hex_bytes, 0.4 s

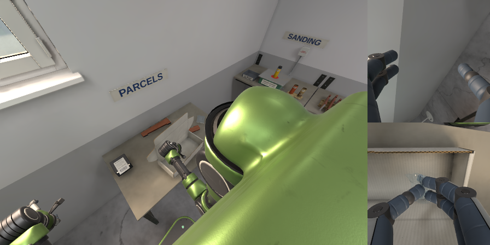R -54 890 443, 0 100 -1, -58 -1 -81, 0, tips 0 -14 144, 12 0 145, -12 0 145. L -607 697 98, -68 63 38, 55 78 -31, 87, tips 0 52 146, 12 -52 147, -12 -52 147. Base. Head -50 48. Camera 1838, 0 75 66, 100 0 0

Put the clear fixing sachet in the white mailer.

8017E480D800800800FFC8008008008008008008008008008008008008008008004DB800800800800800800800800800800800800800800
